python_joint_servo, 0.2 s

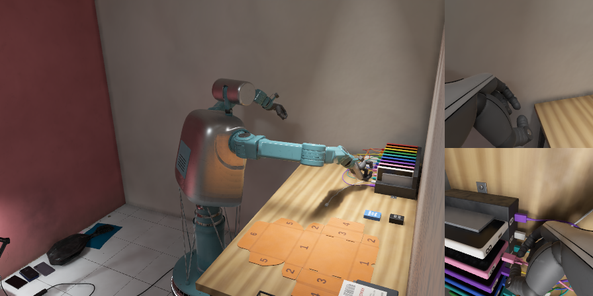R joints 111 57 -113 94 -139 35 67, 731 -357 84, 100 4 0, 0 0 -100, 7, tips 17 31 107, 18 62 108, 6 44 72. L joints 128 39 -85 130 -116 102 -32, 536 126 249, 47 -39 -79, -64 -76 0, 6, tips 18 -32 107, 18 -62 108, 6 -43 74. Torso joints 155. Base. Camera -481 -1618 804, 32 89 -34, 93 -35 -5
right.servo_j([1.942, 1.002, -1.965, 1.638, -2.421, 0.605, 1.164])
right.gripper.move(0.007)
right.move_thumb(0.017, 0.031, 0.107)
right.move_index(0.018, 0.062, 0.108)
right.move_middle(0.006, 0.044, 0.072)
left.servo_j([2.229, 0.683, -1.484, 2.272, -2.028, 1.784, -0.556])
left.gripper.move(0.006)
left.move_thumb(0.018, -0.032, 0.107)
left.move_index(0.018, -0.062, 0.108)
left.move_middle(0.006, -0.043, 0.074)
torso.move(0.155)
base.move(0.000, 0.000, 0.000)

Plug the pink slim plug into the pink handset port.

right.servo_j([1.941, 1.003, -1.962, 1.646, -2.426, 0.610, 1.169])
right.gripper.move(0.006)
right.move_thumb(0.017, 0.032, 0.107)
right.move_middle(0.006, 0.044, 0.073)
left.gripper.move(0.005)
left.move_thumb(0.018, -0.032, 0.106)
left.move_middle(0.006, -0.044, 0.075)
